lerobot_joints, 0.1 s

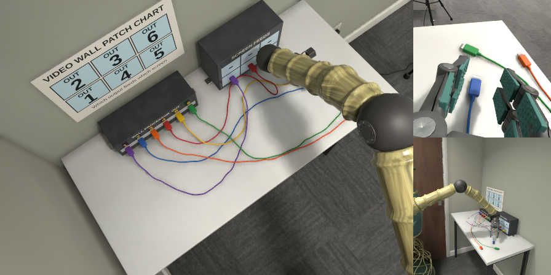R joints 121 13 2 74 125 84 141, 797 -519 72, -44 -67 -60, -83 55 0, 46. Torso joints 527. Base. Camera 478 51 1185, 31 -11 -94, -54 -84 -8
{"j1.pos": 121.4, "j2.pos": 13.2, "j3.pos": 1.7, "j4.pos": 73.8, "j5.pos": 124.9, "j6.pos": 84.3, "j7.pos": 140.6, "grip.pos": 41, "t1.pos": 527.1, "forward.pos": 0.0, "left.pos": 0.0, "turn_left.pos": 0.0}

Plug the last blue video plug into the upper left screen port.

{"j1.pos": 121.1, "j2.pos": 13.0, "j3.pos": 1.5, "j4.pos": 73.8, "j5.pos": 124.5, "j6.pos": 84.4, "j7.pos": 140.2, "grip.pos": 30, "t1.pos": 527.0, "forward.pos": 0.0, "left.pos": 0.0, "turn_left.pos": 0.0}
